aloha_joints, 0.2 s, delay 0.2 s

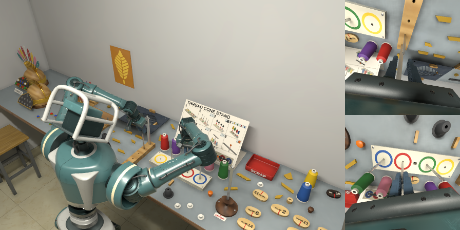R joints 113 38 -119 94 -73 76 -150, 493 -197 156, 0 -1 -100, -35 94 -1, 7. L joints 124 29 -127 108 -87 58 -107, 498 126 180, 35 0 -94, 1 100 0, 25. Torso joints 410. Base. Camera -440 -798 1204, 65 49 -58, 59 -81 -2
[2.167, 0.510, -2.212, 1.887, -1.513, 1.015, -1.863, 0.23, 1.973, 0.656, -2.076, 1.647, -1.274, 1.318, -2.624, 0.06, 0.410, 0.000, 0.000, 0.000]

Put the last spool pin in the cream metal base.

[2.167, 0.510, -2.211, 1.886, -1.512, 1.016, -1.864, 0.23, 1.956, 0.654, -2.080, 1.648, -1.287, 1.302, -2.619, 0.00, 0.410, 0.000, 0.000, 0.000]
